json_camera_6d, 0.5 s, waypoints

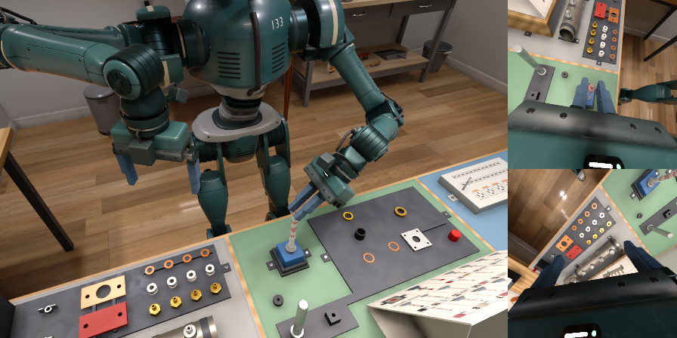R -164 23 562, -1 74 67, 98 13 -12, 110. L 96 93 692, -66 69 30, -35 -63 70, 17. Base. Camera 1539, 0 -74 -68
{"right": {"position": [-0.164, 0.023, 0.562], "rotation": [0.176, -0.660, 0.730, 0.984, 0.125, -0.124], "gripper": 0.110}, "left": {"position": [0.096, 0.093, 0.692], "rotation": [-0.667, -0.356, -0.655, -0.348, -0.628, 0.696], "gripper": 0.017}, "base": [0.000, 0.000, 0.000]}

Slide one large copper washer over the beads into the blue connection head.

{"right": {"position": [-0.164, 0.023, 0.562], "rotation": [0.171, -0.662, 0.729, 0.985, 0.116, -0.126], "gripper": 0.110}, "left": {"position": [0.114, 0.087, 0.695], "rotation": [-0.668, -0.355, -0.655, -0.348, -0.629, 0.695], "gripper": 0.046}, "base": [0.000, 0.000, 0.000]}
